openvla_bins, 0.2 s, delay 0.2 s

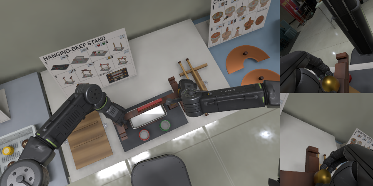R 178 -7 815, 0 29 96, 14 -95 28, 22, tips 13 23 104, 20 57 105, 5 57 105, -9 35 47, -18 35 43. L -96 111 781, -1 29 96, -86 -50 14, 23, tips 12 -21 104, 20 -57 105, 6 -57 105, -9 -36 47, -18 -35 43. Base. Camera 1047, 0 -28 -96

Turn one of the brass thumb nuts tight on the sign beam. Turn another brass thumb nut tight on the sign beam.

128 128 128 128 128 128 22 128 128 128 128 128 128 128 128 128 128 128 128 128 128 128 128 128 128 128 128 128 24 128 128 128 128 128 128 128 128 128 128 128 128 128 128 128 128 128 128
